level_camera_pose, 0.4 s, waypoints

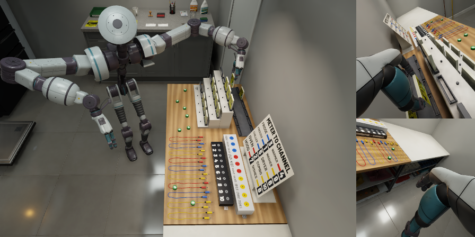R -408 1096 852, 0 100 0, 50 0 -86, 119, tips 21 -14 152, 30 130 154, 6 130 155. L 479 1086 1505, -13 99 -2, -5 2 100, 45, tips 21 -13 153, 21 -102 155, 9 -55 79. Base. Camera 2194, 1 73 68, 100 -1 0
R398774463500600500550500414119t500500500i500500500m500500500 L620772626487599498495502600045t500500500i500500500m500500500 B500500500

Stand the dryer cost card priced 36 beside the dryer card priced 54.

L605756629487599498495502600030t501479498i502520498m500501500
